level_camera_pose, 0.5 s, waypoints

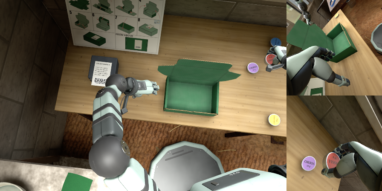R 561 912 372, 0 100 1, 14 -1 99, 48, tips 13 9 105, 17 67 105, 3 70 105, -10 66 102. L 17 887 209, 0 100 0, -98 0 -22, 76, tips 12 5 104, 18 -84 106, 3 -84 105, -11 -84 102. Base. Camera 1040, 1 97 22, 100 -1 0
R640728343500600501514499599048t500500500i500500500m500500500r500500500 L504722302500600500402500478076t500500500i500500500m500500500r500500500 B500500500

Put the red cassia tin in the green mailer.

R642728313500600500476500597033t499522496i499487498m500492499r501497500 Lm500501500 B500500501
